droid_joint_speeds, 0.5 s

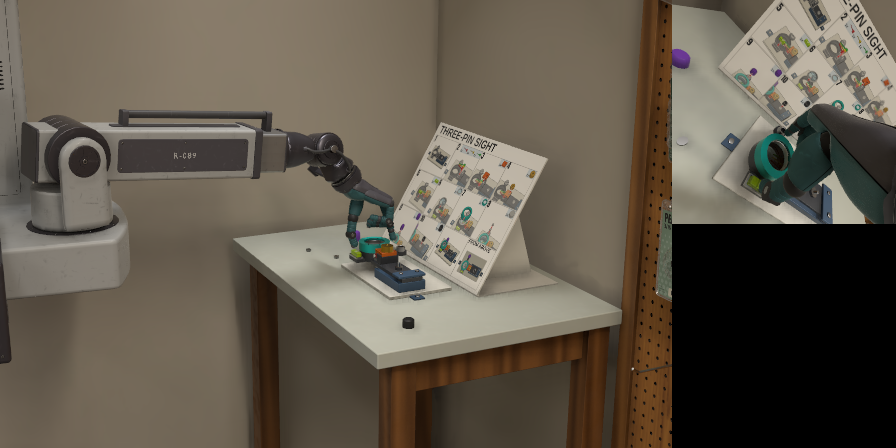R joints -13 84 40 -11 -47 10, 669 125 72, 3 -9 -100, 99 11 2, 46, tips 17 3 122, 15 91 122, 7 35 84, -8 30 74, -18 31 65. Torso joints 704. Base. Camera -84 -1946 733, 30 91 -28, 95 -31 0

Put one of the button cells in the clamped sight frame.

[0.01, 0.04, -0.008, 0.08, 0.00, -0.10, 0.58, -0.005, 0.013, -0.015, 0.000, -0.011, -0.014, 0.000, 0.000, 0.000, 0.001, 0.004, 0.008, -0.001, 0.003, 0.012, 0.000, 0.000, 0.000, 0.000]
